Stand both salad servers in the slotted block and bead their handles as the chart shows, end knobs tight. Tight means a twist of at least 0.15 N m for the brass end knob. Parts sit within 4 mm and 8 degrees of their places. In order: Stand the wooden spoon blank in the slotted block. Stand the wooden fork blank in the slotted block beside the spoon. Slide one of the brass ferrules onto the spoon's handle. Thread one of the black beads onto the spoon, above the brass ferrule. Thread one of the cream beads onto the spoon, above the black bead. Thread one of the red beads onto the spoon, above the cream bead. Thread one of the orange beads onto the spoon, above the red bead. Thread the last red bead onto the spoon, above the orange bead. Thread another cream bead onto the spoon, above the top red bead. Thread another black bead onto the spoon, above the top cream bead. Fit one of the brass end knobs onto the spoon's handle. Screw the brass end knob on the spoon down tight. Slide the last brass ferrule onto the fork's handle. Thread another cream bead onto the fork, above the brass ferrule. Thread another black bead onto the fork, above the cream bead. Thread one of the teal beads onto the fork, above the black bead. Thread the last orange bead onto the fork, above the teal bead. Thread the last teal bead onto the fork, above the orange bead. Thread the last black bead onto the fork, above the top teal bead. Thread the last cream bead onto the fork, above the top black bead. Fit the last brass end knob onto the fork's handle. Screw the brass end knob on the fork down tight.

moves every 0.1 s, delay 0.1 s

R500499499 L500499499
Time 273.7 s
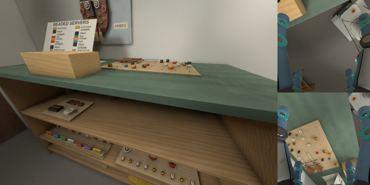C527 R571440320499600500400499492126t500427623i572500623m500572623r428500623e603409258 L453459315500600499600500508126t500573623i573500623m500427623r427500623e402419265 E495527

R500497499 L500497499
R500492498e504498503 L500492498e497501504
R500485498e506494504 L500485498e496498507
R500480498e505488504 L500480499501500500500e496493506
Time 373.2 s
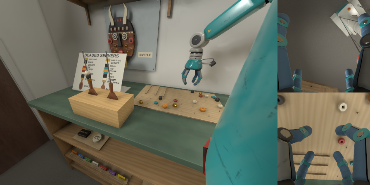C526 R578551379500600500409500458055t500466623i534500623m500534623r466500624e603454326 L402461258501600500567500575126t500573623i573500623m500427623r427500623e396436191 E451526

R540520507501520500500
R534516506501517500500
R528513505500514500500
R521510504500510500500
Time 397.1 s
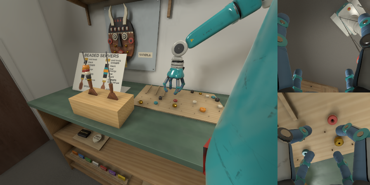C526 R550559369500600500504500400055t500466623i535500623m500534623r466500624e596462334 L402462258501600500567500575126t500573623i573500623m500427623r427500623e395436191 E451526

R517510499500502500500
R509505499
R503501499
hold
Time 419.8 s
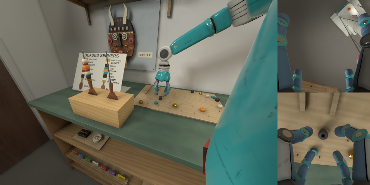C526 R534565375500600500554500416049t500469624i531500623m500532624r469500623e586473342 L402461258501600500567500575126t500573623i573500623m500427623r427500623e396436191 E451526

R499517499501494500500t500506500i494500500m500494500r505500500
R500515500501496500500t500506500i494500500m500494500r505500500
R500512499t500506500i494500500m500494500r505500500
R500508499t500506500i494500500m500494500r505500500
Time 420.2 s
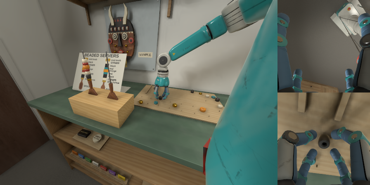C526 R534572375500600501560500420034t500477624i524500624m500525624r475500623e584477343 L402461258501600500567500575126t500573623i573500623m500427623r427500623e396436191 E451526

R501505500t500506500i494500500m500494500r505500500
Rt500506500i494500500m500494500r505500500
Rt500506499i494500499m500493499r505500500
R500499499t500506500i494500500m500494500r505500500
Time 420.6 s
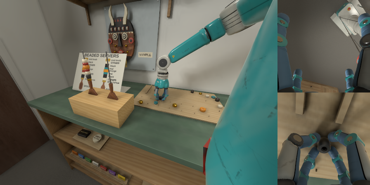C526 R534574375500600501560500420021t500484624i518500624m500518624r480500623e584479343 L402461258501600500567500575126t500573623i573500623m500427623r427500623e396436191 E451526

Rt500505500i494500500m500494500r505500500
Rt500500499i495500500m500499500r505500500
Rt500499499i499500499r506500500
R500499500t500506498i493500497m500492497r505500498
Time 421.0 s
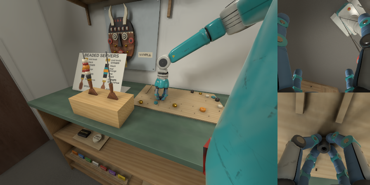C526 R534574375500600501560500420018t500485624i514500624m500516624r484500624e584478343 L402461258501600500567500575126t500573623i573500623m500427623r427500623e396436191 E451526

R500493500t500511496i488500494m500486494r510500495
R500485500t500513494i482500491m500482491r515500491
R497476499t500510495i486500493m500485492r512500493
R494470499
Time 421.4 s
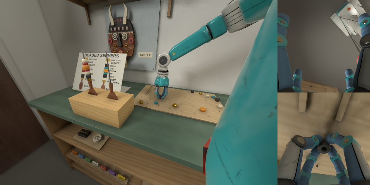C526 R533570375500600501560500420014t500487624i513500624m500515624r485500623e584477343 L402461258501600500567500575126t500573623i573500623m500427623r427500623e396436191 E451526

R485467499499499500500
R477465499499498500500t500510495
R469464499500497500500
R463464499500497500500
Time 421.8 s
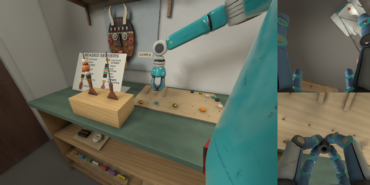C526 R526556375500600500562500421014t500487624i513500624m500515624r485500623e584472343 L402461258501600500567500575126t500573623i573500623m500427623r427500623e396436191 E451526

R461464499500497500500e477495508
R461465499500497500500
R461464499500497500500
R461465498500497500500
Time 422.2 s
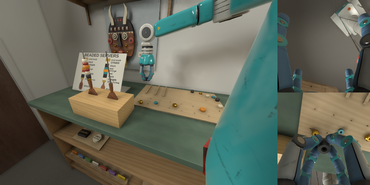C526 R509541374500600500565500424014t500487624i513500624m500515624r485500623e575470346 L402461258501600500567500575126t500573623i573500623m500427623r427500623e396436191 E451526

R461464498500496500500r511501495
R462465497500496500500
R462464496500496500500
R462464495500496500500
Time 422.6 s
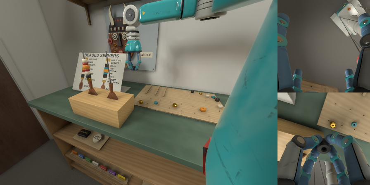C526 R491526374500600500569500428014t500487624i513500624m500515624r485500623e561469349 L402461258501600500567500575126t500573623i573500623m500427623r427500623e396436191 E451526

R463464493501497500500
R463464491501497500500
R463464489500497500500
R462465488500497500500t500511494i486501492m499484492r511501494
